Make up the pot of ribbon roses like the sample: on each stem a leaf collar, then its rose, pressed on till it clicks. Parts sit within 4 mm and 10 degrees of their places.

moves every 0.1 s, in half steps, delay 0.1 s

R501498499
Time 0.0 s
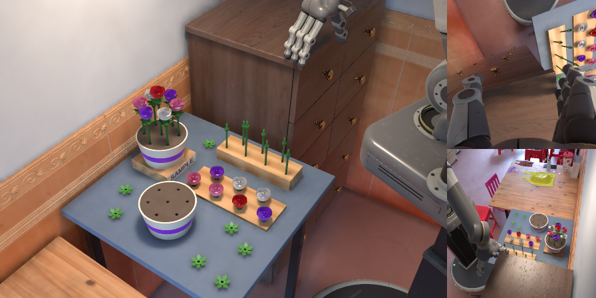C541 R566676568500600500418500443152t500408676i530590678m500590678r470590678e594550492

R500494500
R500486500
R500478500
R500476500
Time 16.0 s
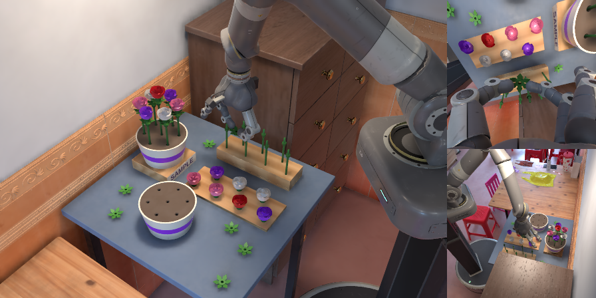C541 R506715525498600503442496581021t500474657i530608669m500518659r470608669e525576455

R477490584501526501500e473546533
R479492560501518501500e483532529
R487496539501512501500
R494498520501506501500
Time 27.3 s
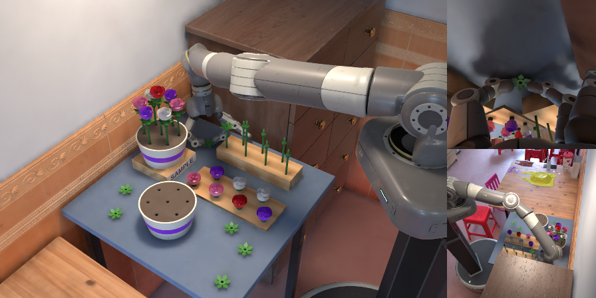C541 R486760561512597477596495529023t500474657i530621660m500520659r470622659e515655494

Ri500495504r500492506
Rm500496499r500492506
Rt500502500i500499501r500493505
R501492499
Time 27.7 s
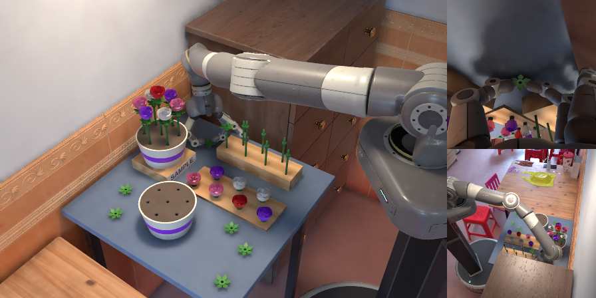C541 R486760561512597477596495529021t500474657i530615665m500519660r470613666e515654494

R501476499
R501448499t500504499m500494498e487472480
R502422496
R507400490500502500500
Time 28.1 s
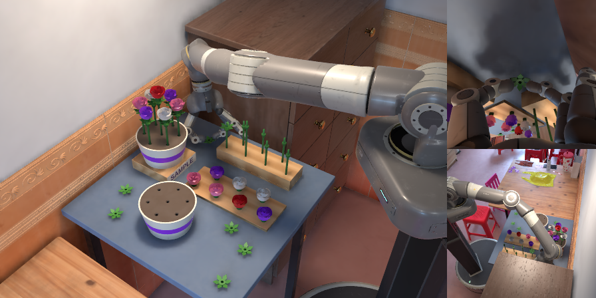C541 R487754561512597477596495529021t500474658i530615665m500519660r470608669e513651491

R516388482m500493497r500498501
R521384470500496497500t500505498i500498501m500492496r500496502
R526390454500486497500t500506498i500497502m500491496r500494503
R532414435499466499500i500496503r500492504e482420419
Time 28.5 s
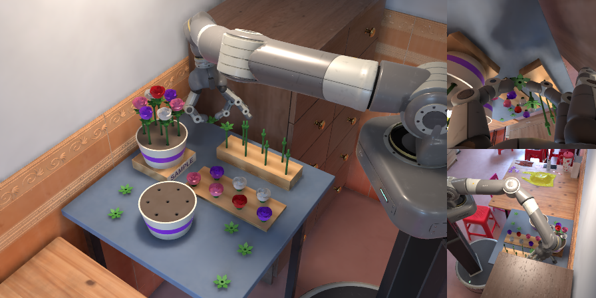C541 R490731557511597478596496529021t500474658i530614666m500518660r470606670e508633482

R538438418499448499500i500493505r500492504
R540456425499438496500
R536468442499434496500i500498501m500491496r500496502
R535482464499434499500
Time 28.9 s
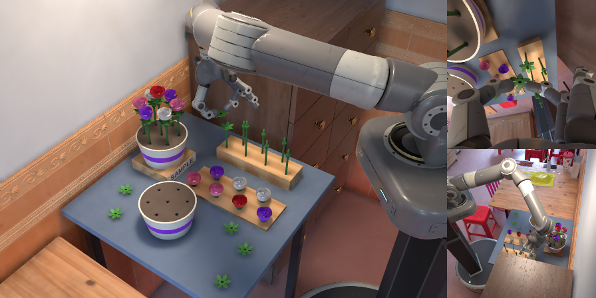C541 R498715542518597484580495560020t500474659i530608671m500518660r470598675e505615462

R535490479499434499500i500500499r500498501
R533494486500436497500t500507497i500496502e507468463
R532496490500436497500i500494503m500491496e508470465
R532496490501436499500i500493504
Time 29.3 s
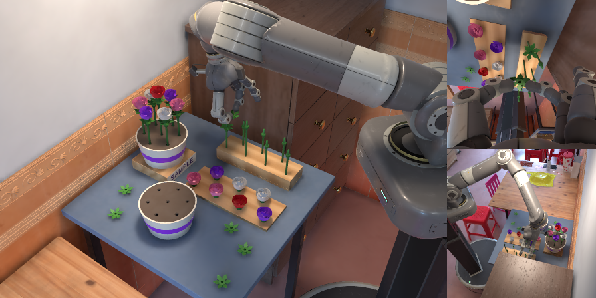C541 R506712536523597494541495591020t500474659i530606671m500518660r470596676e507605451

R532494490500436500500
R532494490500438500500i500495502m500490496
R532494490500438500500
R534494490500436500500
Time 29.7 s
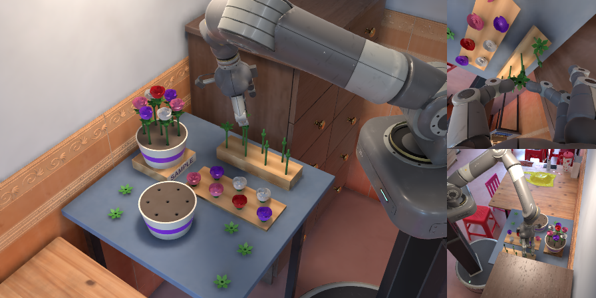C541 R513711534523597506492495600020t500475659i530599675m500518661r470595676e511595446

R534494490500436500500i500497501m500490495e533446491
R533496491501438499500e537446499
R532496490501438499500e546438512
R533494491500438500500e554434523
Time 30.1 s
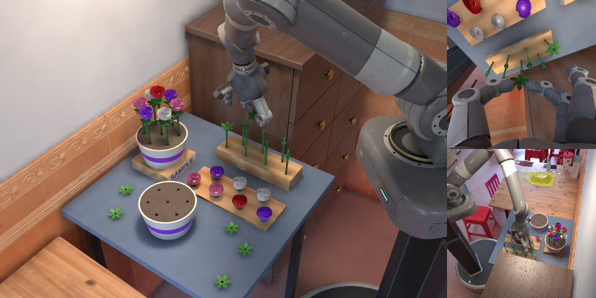C541 R520710532517597517445495584020t500475659i530595676m500518661r470595676e519582444

R536494491499438501500e560434535
R536494491500438500500e568434546
R534494493500438500500e574438554
R534494493500438500500
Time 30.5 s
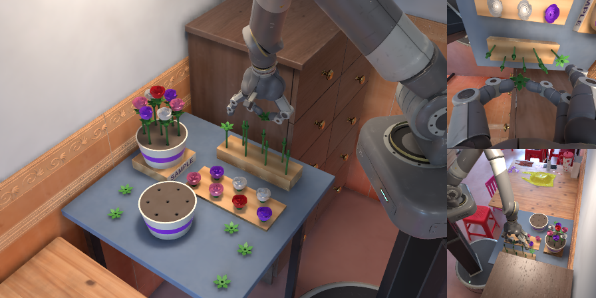C541 R527709530507597523412495548020t500475659i530594676m500518661r470595676e533566452

R534496493499440499500
R530496494497442500500e576464555
R527496494499444501500e570472546
R527496494500448500500e564478539
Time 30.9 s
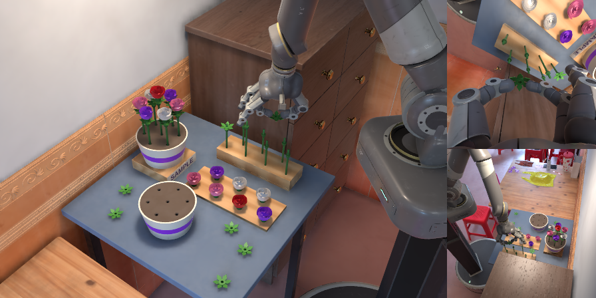C541 R534708529496597522400495502020t500475659i530594676m500518661r470595676e551556465

R526496495500454500500e558482536
R523496495500458500500e557484535
R520502495499462499500
R517510498497468500500
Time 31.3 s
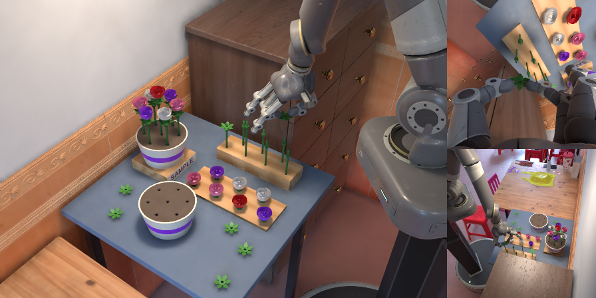C541 R540708528488597520406495466020t500475659i530594676m500518661r470595676e564552473

R514518498499472501500
R510522499500482500500
R506524500500492500500
R499516499
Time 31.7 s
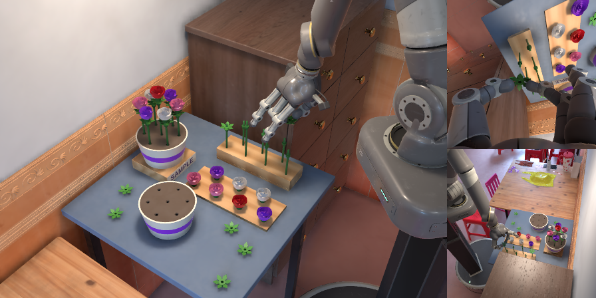C541 R543711527485597516415495447020t500475659i530594676m500518661r470595676e572552483

R500506500
hold
hold
R497508500
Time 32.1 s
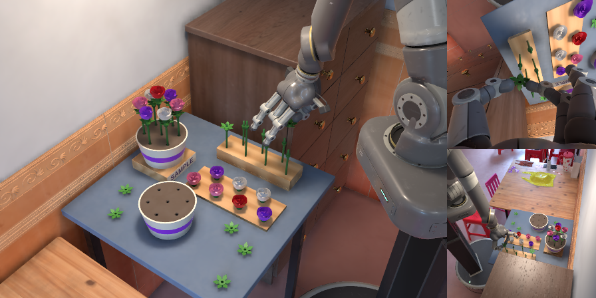C541 R543713527484597516416495446020t500475659i530594676m500518661r470595676e573554486

R496520504
R494536508
R491548508
R494544505
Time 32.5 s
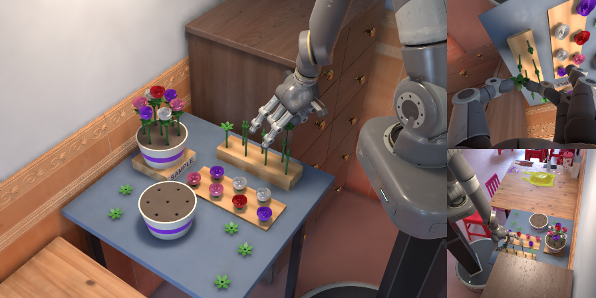C541 R542718528484597516416495446020t500475659i530594676m500518661r470595676e573557493

R497532503
R500522500
R500516500
hold
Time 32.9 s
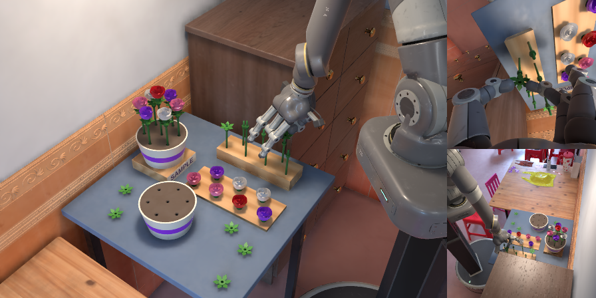C541 R541726529484597516416495446020t500475659i530594676m500518661r470595676e575563503

hold
hold
hold
R500506500
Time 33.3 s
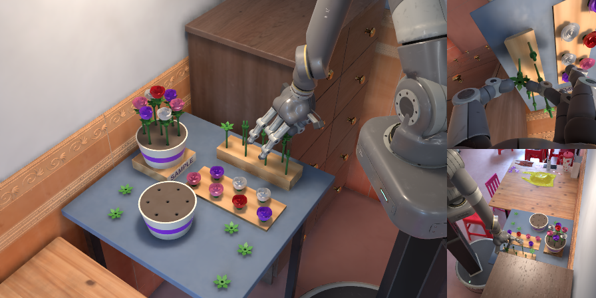C541 R541727529484597516416495446020t500475659i530594676m500518661r470595676e575564505

R500512500
R500514500
R500512500i500501500
Rt500504497i500508496m500495496r500507497
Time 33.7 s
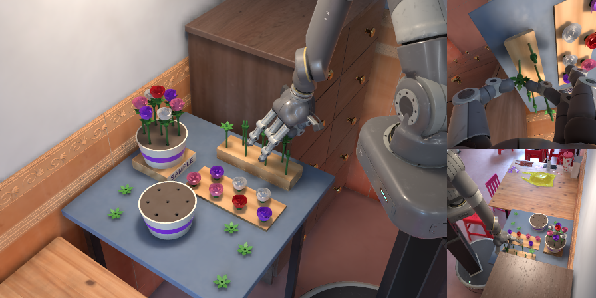C541 R541729529484597516416495446020t500475659i530594676m500518661r470595676e576566507

Rt500498498i500517491m500505498r500520489
Rt500494499i500525484m500511499
R500500500t500493500m500512500r500517488
Ri500513490r500512490
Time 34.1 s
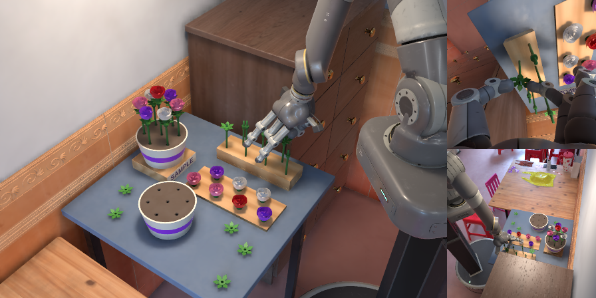C541 R541730529484597516416495446026t500473658i530611668m500522659r470612667e576567508

Rt500497500i500507494r500510492
hold
Rr500502498
hold
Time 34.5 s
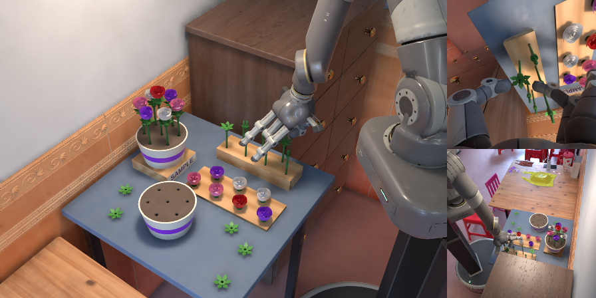C541 R541730529484597516416495446039t500468658i530624657m500530660r470625657e576567508

R500498500t500497500m500503500
R500488500
R500476500
R499454499
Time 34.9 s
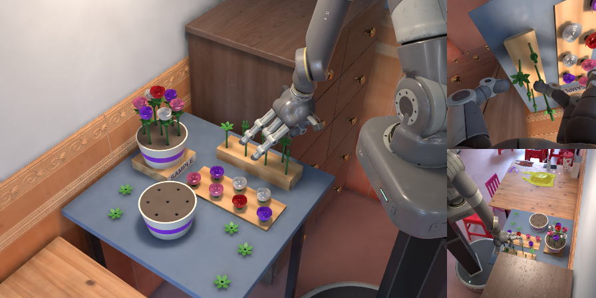C541 R541728529484597516416495446044t500466658i530625657m500533660r470624657e576566507

R499438496
R484446480499500499500
R467464462
R459478453497500497500
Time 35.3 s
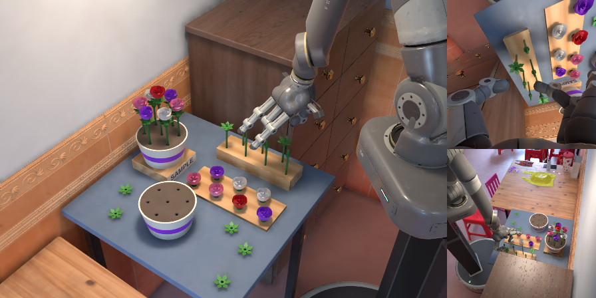C541 R539716526484597516416495446045t500465658i530625657m500533660r470624657e571557491

R451504436494500497500
R439530417494500497500
R435542407493500496500
R436542404493498496500
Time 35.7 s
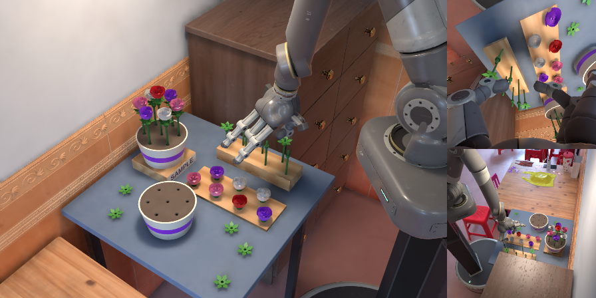C541 R527719510486598512415495447045t500465658i530625657m500533660r470624657e559556480

R441540402494498497500
R444540399494498497500
R449540398494498497500
R451540395494498497500
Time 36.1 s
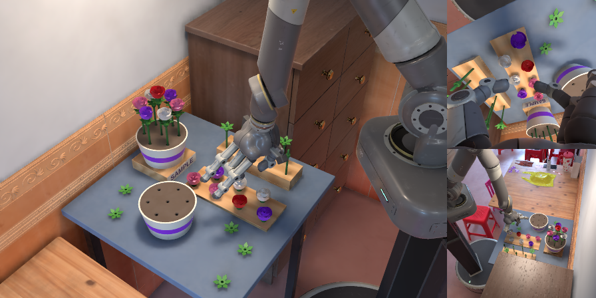C541 R514728488490599508416495446045t500465658i530625657m500533660r470624657e543563471

R456540394493498498500
R460540395493500498500
R463540395493500498500
R466540390494498497500
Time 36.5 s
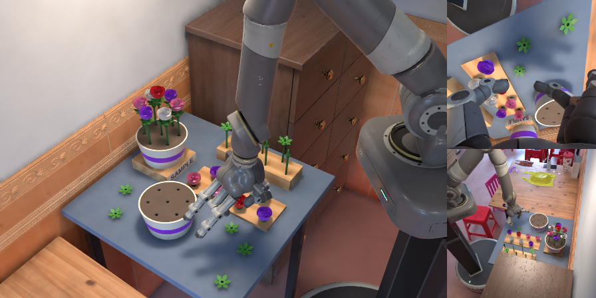C541 R505738464492600504416495446045t500465658i530625657m500533660r470624657e529571458

R469538390494498497500
R474538393494498497500
R479534407493500498500
R483526423e488528440
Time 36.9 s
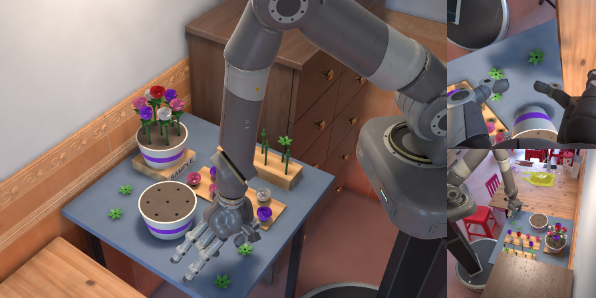C541 R499747440495600500416496446045t500465658i530625657m500533660r470624657e521580438

R489516447497498500500e496520449
R494510467e498512474
R495504486497500500500e499504496
Re498500504
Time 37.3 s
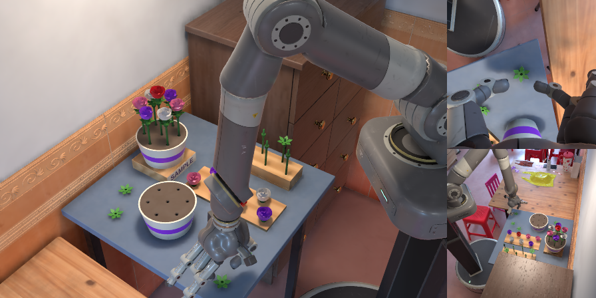C541 R497751429496600498416495445045t500465658i530625657m500533660r470624657e520585426

R500500500
hold
hold
R499508501
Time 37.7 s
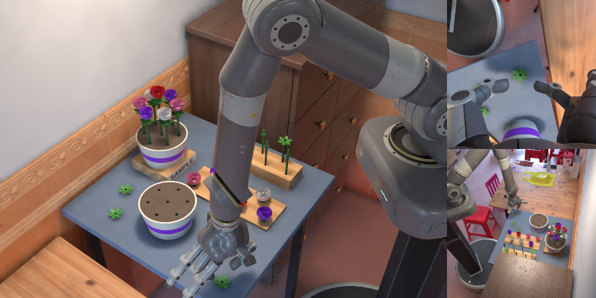C541 R497751429496600497416495446045t500465658i530625657m500533660r470624657e520585427

R500518500
R499530501
R497540500
R497536500
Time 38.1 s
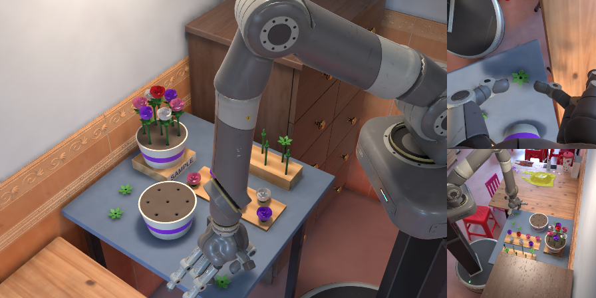C541 R497756429496600497416495446045t500465658i530625657m500533660r470624657e516588431

R497524500
R499510499
hold
hold
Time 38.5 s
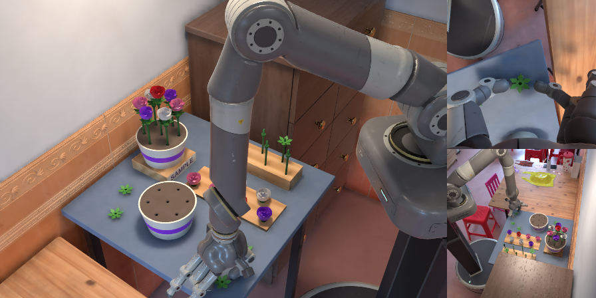C541 R497761429496600497416495446045t500465658i530625657m500533660r470624657e512594437

Rt500501500m500497500
Rt500509500m500489500
R500500500t500513500m500488500
Rt500512500m500488500
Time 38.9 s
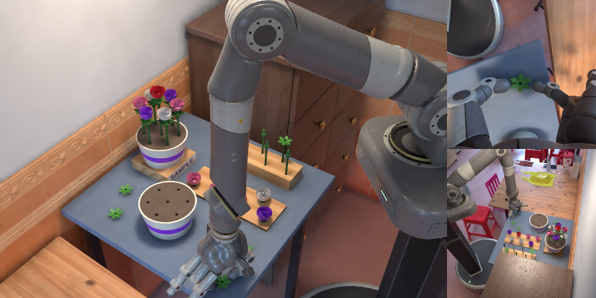C541 R497760429496600497416495446035t500469658i530625657m500527660r470624657e512594438

Rt500509500m500490500
Rt500497500m500499500
Rt500496499i500498502m500497498r500498502
Rt500497499i500495505m500496497r500495504
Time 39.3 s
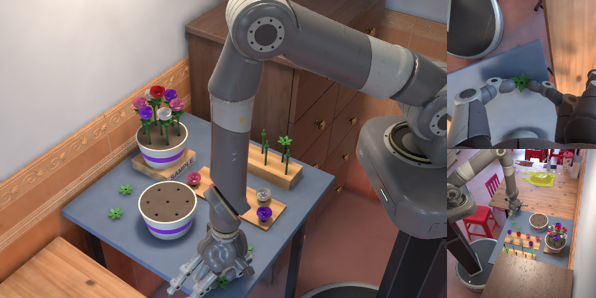C541 R497760429496600497416495446022t500475658i530625657m500521661r470624657e513593438

Ri500493506r500493506
Rt500503499i500492506m500495499r500493506
Ri500494505r500493505
Ri500493505r500492506
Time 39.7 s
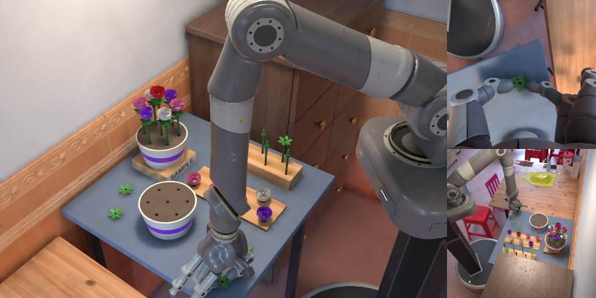C541 R497760429496600497416495446022t500473657i530616664m500519659r470617663e512594438

Rr500493505
Ri500498501r500495504
R501492501i500497501
R500480503
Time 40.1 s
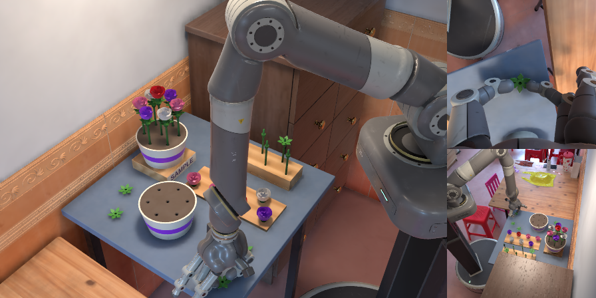C541 R497760429496600497416495446021t500474657i530611667m500519660r470610669e513593438

R501456507t500504499i500496502m500494497
R508436514t500505499i500496503m500493497r500499501
R523428539i500495503m500492497r500497501
R537430566t500506498i500493504r500497502
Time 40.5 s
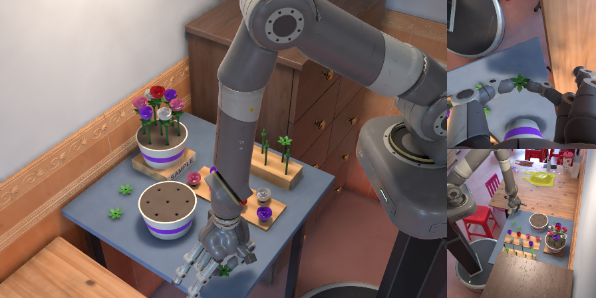C541 R498749432495600497416494445021t500474658i530607670m500518660r470609670e518585431

R546442588i500492504m500491497r500496502
R552456597i500493504m500491496r500494503
R554464600501502499500
R557466600i500496502r500495502e543466572
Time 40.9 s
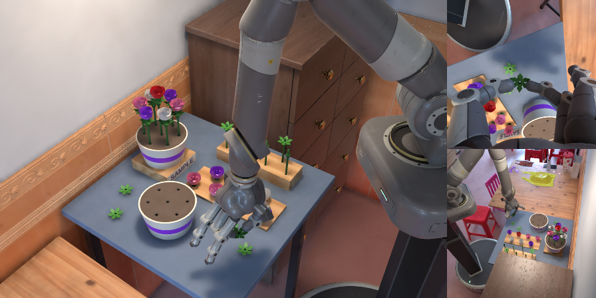C541 R508737451495600497416494446020t500474658i530598675m500518660r470602673e528572446

R557466600r500495502e545468560
R554464600r500495502
R554464600
R554466600
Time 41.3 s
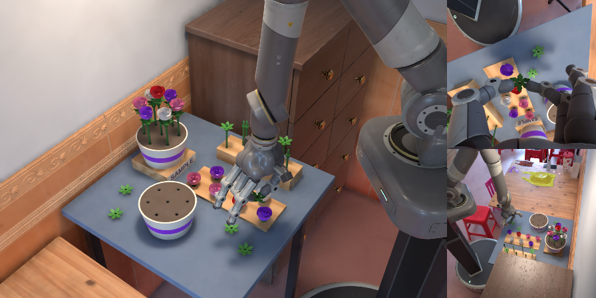C541 R520728474495600497416494446020t500474658i530595676m500518660r470596675e538564462

R554466600
R554464600501502499500
R553464598e533484515
R552466594e526490514
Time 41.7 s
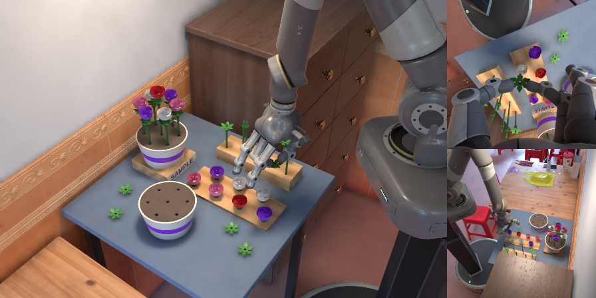C541 R532720496495600497416494447020t500474658i530595676m500518660r470595676e549558470

R544470582
R537476569501502499500
R525484548
R515490527
